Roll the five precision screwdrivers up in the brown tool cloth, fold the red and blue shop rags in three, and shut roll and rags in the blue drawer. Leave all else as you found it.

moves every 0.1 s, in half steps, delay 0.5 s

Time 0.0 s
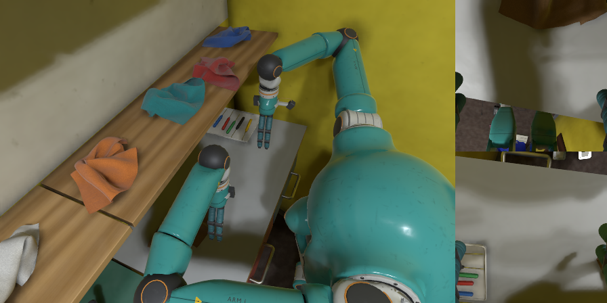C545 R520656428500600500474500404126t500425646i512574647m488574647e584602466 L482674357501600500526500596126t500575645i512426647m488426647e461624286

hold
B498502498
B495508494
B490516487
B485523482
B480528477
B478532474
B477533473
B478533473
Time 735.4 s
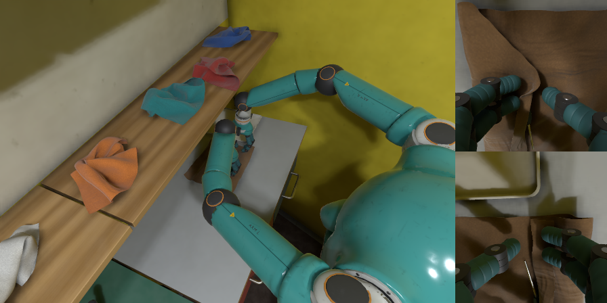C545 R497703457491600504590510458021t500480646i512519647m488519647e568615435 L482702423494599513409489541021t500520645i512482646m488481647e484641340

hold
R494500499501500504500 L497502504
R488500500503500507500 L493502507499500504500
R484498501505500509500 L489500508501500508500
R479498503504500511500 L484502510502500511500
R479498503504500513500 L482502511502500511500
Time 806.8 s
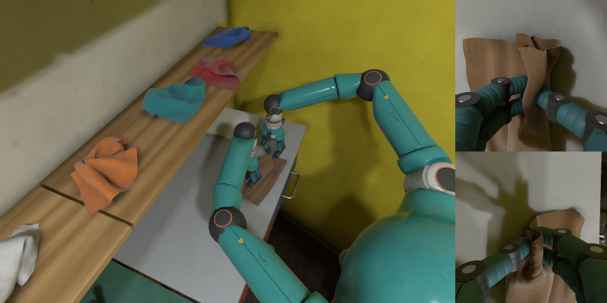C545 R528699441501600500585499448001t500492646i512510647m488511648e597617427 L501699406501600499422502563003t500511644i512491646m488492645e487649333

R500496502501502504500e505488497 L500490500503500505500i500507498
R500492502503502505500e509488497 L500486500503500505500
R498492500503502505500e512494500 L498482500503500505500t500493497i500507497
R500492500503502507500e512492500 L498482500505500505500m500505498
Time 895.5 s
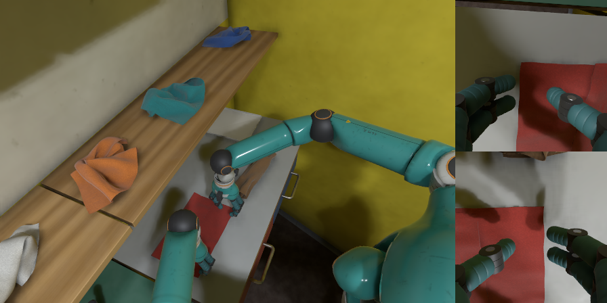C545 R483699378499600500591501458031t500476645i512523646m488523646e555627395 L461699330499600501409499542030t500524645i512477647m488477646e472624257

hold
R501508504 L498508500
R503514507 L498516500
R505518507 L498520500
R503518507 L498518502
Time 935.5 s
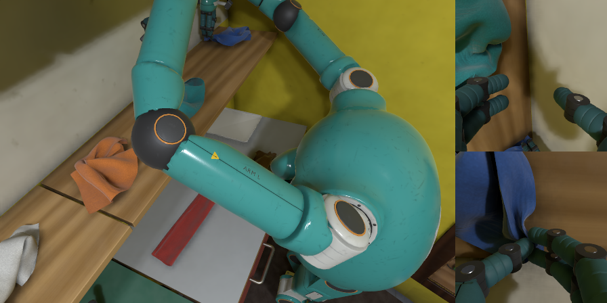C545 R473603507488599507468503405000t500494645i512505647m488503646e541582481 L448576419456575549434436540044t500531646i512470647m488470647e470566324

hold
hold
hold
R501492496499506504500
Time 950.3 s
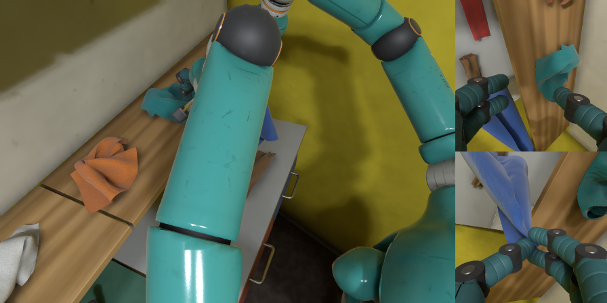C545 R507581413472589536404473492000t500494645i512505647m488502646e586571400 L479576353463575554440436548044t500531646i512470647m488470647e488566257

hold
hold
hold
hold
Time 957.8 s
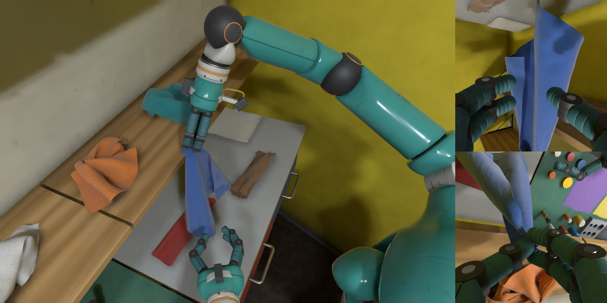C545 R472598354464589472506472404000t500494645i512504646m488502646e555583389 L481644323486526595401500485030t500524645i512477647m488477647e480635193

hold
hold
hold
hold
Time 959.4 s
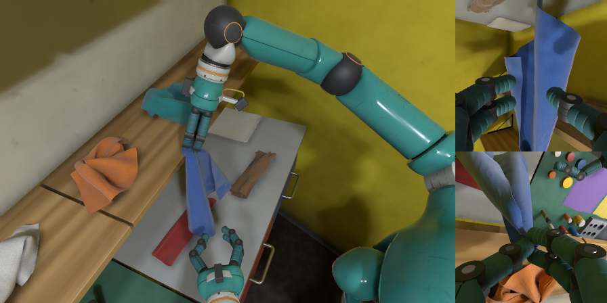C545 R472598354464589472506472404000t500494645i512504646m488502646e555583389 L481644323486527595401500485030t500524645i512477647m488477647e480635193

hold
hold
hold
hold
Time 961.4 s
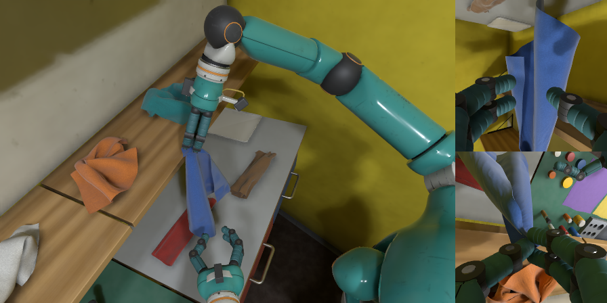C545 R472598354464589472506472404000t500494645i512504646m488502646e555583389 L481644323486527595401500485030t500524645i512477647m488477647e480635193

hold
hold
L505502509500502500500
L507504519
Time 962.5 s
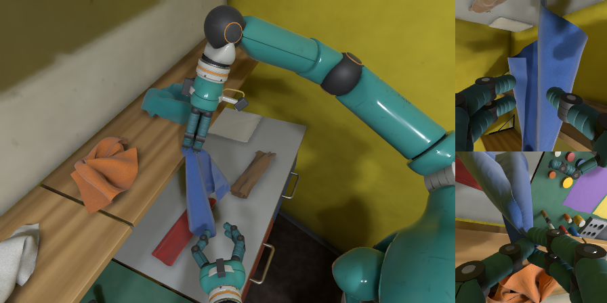C545 R472598354464589472505473404000t500494645i512504646m488502646e555583389 L482645326487526596401500486030t500524645i512477647m488477647e478638197

L494508540e494512540
L490504539e494506538
L490504539e494506536
L490504539e496506538
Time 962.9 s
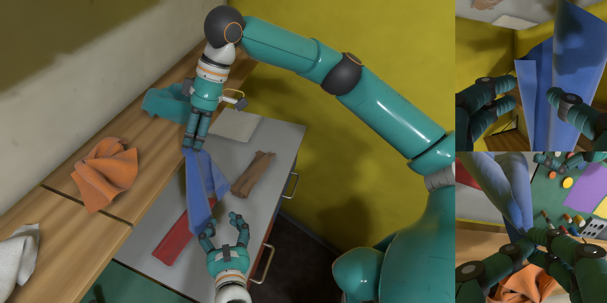C545 R472598354464589472505473404000t500494645i512504646m488502646e555583388 L485647334488525596401500488030t500524645i512477647m488477647e477646207

L490504539e496506538
L494504540e496504538
L498506538e498506536
L499502530e499504530
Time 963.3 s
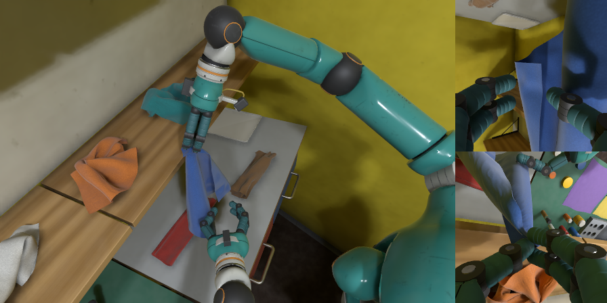C545 R472598354464589472506473404000t500494645i512504646m488502646e555583388 L485648343489525596401500489030t500524645i512477647m488477647e476650216

L499502522e501504520
Le500502510
hold
L500500500
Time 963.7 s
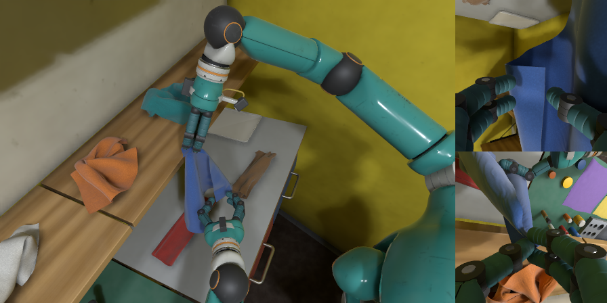C545 R471598354464589472505472404000t500494645i512504646m488502646e555583388 L483649351489525596401500489030t500524645i512477647m488477647e476651224

hold
hold
hold
hold
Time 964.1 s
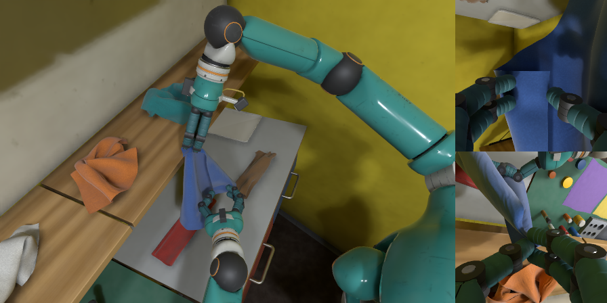C545 R472598354464589472506472404000t500494645i512504646m488502646e555583388 L483649356489525596401500489030t500524645i512477647m488477647e476652229

hold
hold
hold
hold
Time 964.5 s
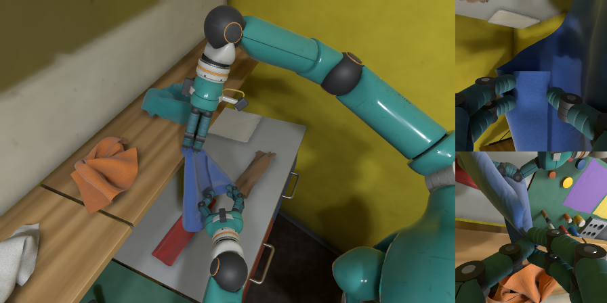C545 R472598354464589472506472404000t500494645i512504646m488502646e555583388 L483649356489525596401500489030t500524645i512477647m488477647e475652229

hold
hold
hold
hold
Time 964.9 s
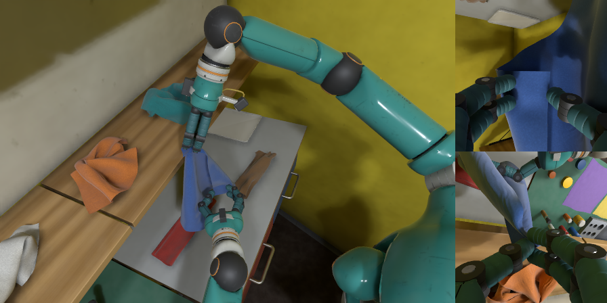C545 R472598354464589472506472404000t500494645i512504646m488502646e555583388 L483649356489525596401500489030t500524645i512477647m488477647e475652229

hold
hold
hold
hold
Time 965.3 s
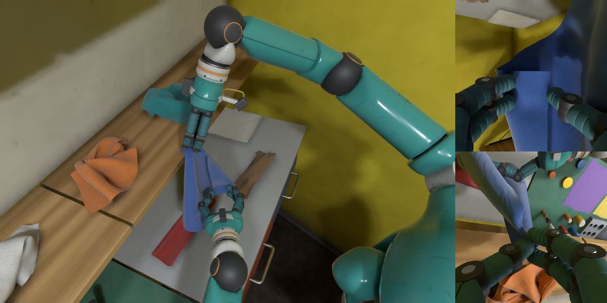C545 R472598354464589472506472404000t500494645i512504646m488502646e555583388 L483649356489525596401500489030t500524645i512477647m488477647e475652229

hold
hold
hold
hold
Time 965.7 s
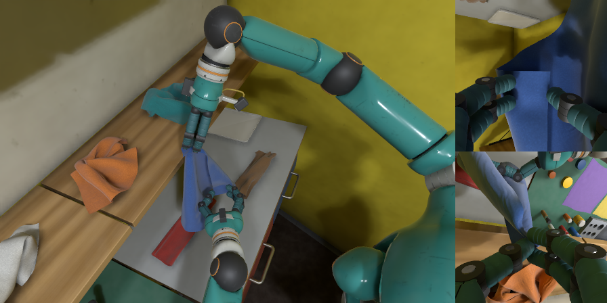C545 R472598354464589472506472404000t500494645i512504646m488502646e555583388 L483649356489525596401500489030t500524645i512477647m488477647e475652229

hold
hold
hold
hold
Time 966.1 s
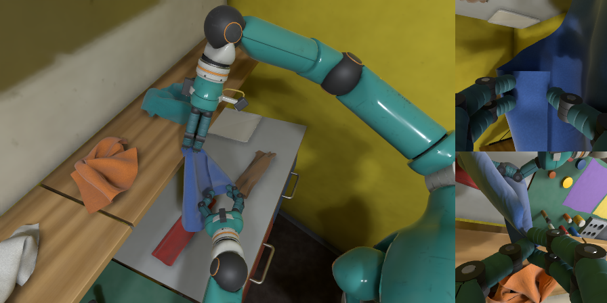C545 R472598354464589472506472404000t500494645i512504646m488502646e555583388 L483649356489525596401500489030t500524645i512477647m488477647e475652229

hold
hold
hold
hold
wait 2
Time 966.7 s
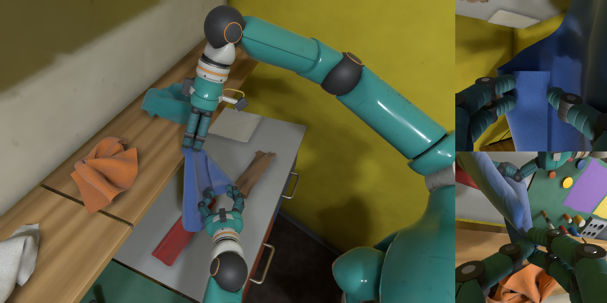C545 R472598354464589472506472404000t500494645i512504646m488502646e555583388 L483649356489525596401500489030t500524645i512477647m488477647e475652229

hold
hold
hold
hold
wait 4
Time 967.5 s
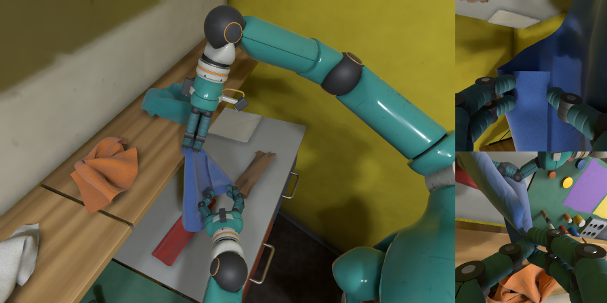C545 R472598354464589472506472404000t500494645i512504646m488502646e555583388 L483649356489525596401500489030t500524645i512477647m488477647e475652229

hold
hold
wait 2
R502500502500506500500 L503498484
R504500503500516500500 L505496468500498500500
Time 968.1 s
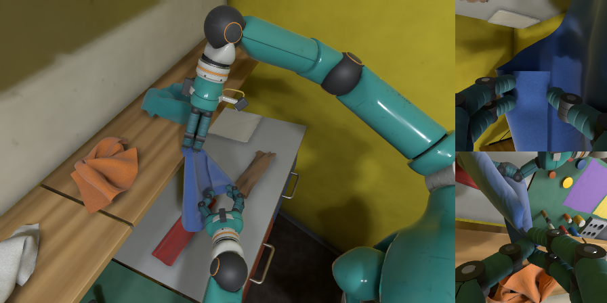C545 R472598354464589472506472404000t500494645i512504646m488502646e555583388 L483649356489525596401500489030t500524645i512477647m488477647e475652229

R506502503500524500500 L508494451500496500500
R507502505500530500500 L509492441500494500500e506500448
R507502507500534500500 L512494437498494500500
R507502507500534500500 L512492437498496500500
R507502507500534500500e515484504 L510492435498496500500
R507502507500534500500 L510492437500494500500
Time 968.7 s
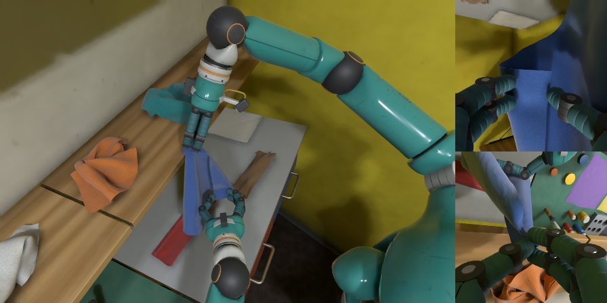C545 R472598354462589475498472404000t500494645i512504646m488502646e556583389 L483649352488525596401500488030t500524645i512477647m488477647e476652226

R507502505500534500500 L508494451e521516459
R507504505500534498500 L507498467500498500500
R507502507498534498500 L503500484
R507500505498534498500
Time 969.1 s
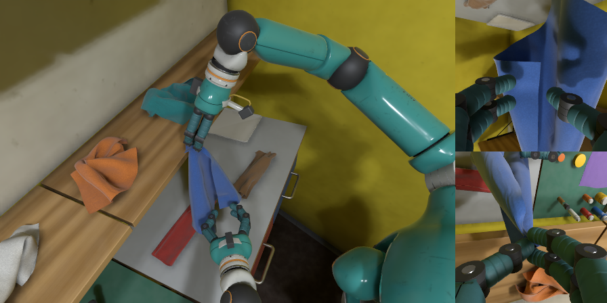C545 R473599356456589485475472407000t500494645i512505646m488502645e559581391 L486647338485526595401500484030t500524645i512477647m488477647e477652214

R507502505499534496500
R505504505499534496500 L502502500
R505502505499534496500
R507502505497534495500
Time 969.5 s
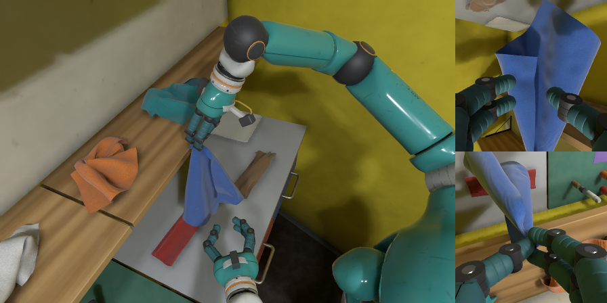C545 R475599358455589497452473416000t500494645i512505646m488502645e562578391 L487646329482527595402500481030t500524645i512477647m488477647e481653205

R507502505497534495500 L500502500
R505502505499532496500e496486485
R505502505499532496500 L500502500
R505502505499534496500 L502502500
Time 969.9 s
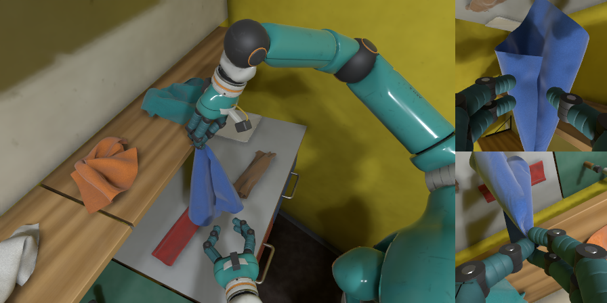C545 R476600359457590507432473432000t500494645i512505646m488502645e561576390 L487646329482526595402500481030t500524645i512477647m488477647e481653204

R505504505499534496500
R505502505499534496500 L500502502
R505502505499534496500 L500502500
R507502505499534496500
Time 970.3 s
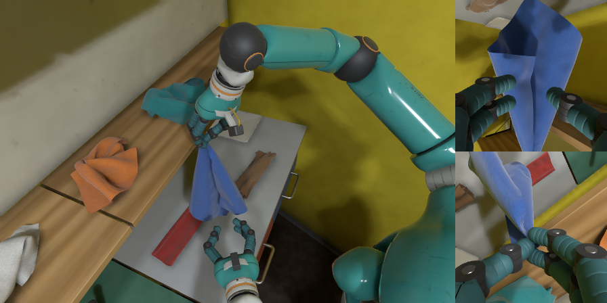C545 R478600360463591516417474451000t500494644i512505646m488502645e560574387 L487647329482526595402500481030t500524645i512477647m488477647e482653204

R507502505499534496500 L500502500
R505502507498532498500 L500502500
R503504505498532498500e493490483
R501502504498534498500e496482477 L502502500
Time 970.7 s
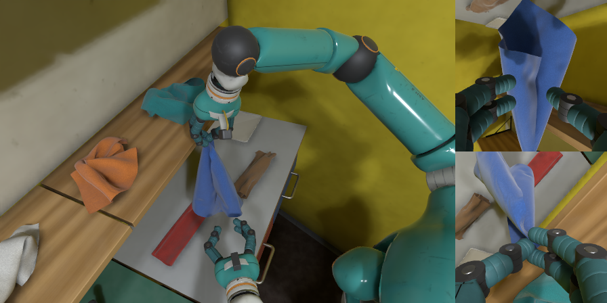C545 R479601362470593523406477474000t500495644i512505646m488502645e558572383 L488647329482526595402500481030t500524645i512477647m488477647e482654204

R502500502500534500500e496478475
R502502502500534500500
R502502502500534500500 L500500500
R502500502500534500500e492490476 L500502500
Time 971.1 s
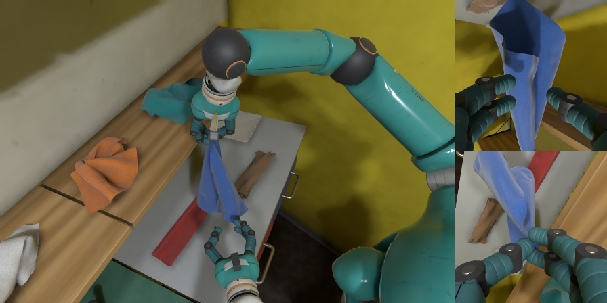C545 R481601363479594528402479498000t500495644i512505647m488502645e556571380 L488648329482526595402500481030t500524645i512477647m488477647e482654204

R502502502500534500500e494484473
R502500502500534500500 L502502500
R502504502500534500500e490492474
R501502504500534500500e492488472
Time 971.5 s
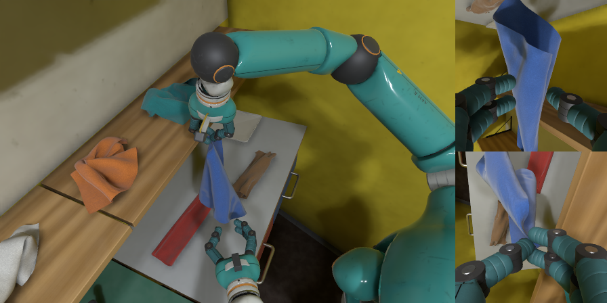C545 R481602364487594532405479523000t500495644i512505647m488502645e555568375 L488648329482526595402500481030t500524645i512477647m488477647e482655204

R501500504500534500500 L500502500
R501504504500534500500
R501502504500532500500e485500477
R501500504500534500500e488496472 L502500500
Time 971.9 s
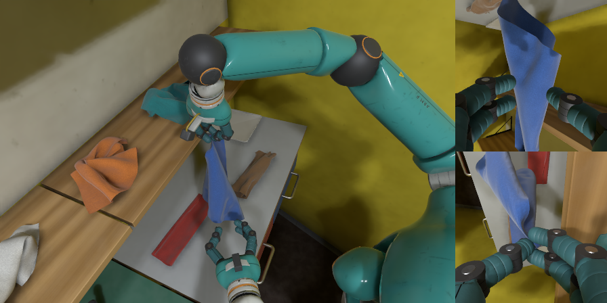C545 R482602364496594535414479546000t500495644i512506647m488502645e553566370 L488648329482526595402500481030t500524645i512477647m488477647e482655204

R502500502500534500500 L502502500
R501502504500532500500
R499502504500526500500 L500502500
R500502502500518500500
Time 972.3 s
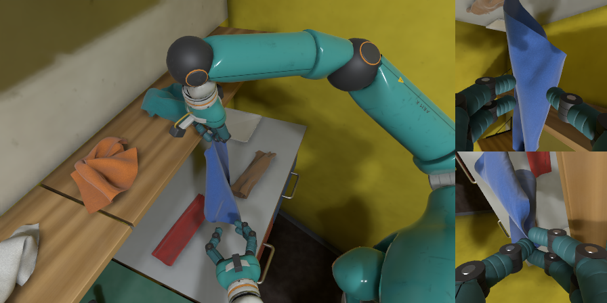C545 R482602365504594535428479566000t500495644i512506647m488502645e550565365 L488649329482526595402500481030t500524645i512477647m488477647e483656204

R500500500500510500500
hold
hold
hold
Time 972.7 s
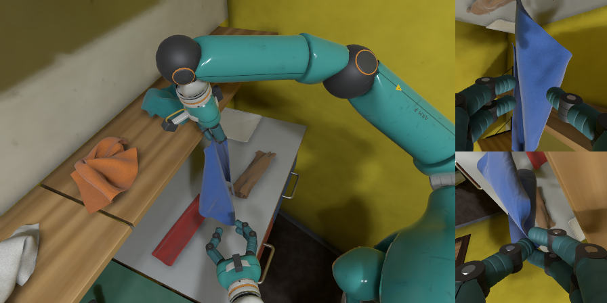C545 R483602366512594533446479581000t500495644i512506647m488502645e548566361 L488649329482526595402500481030t500524645i512477647m488477647e483656204

hold
hold
hold
hold
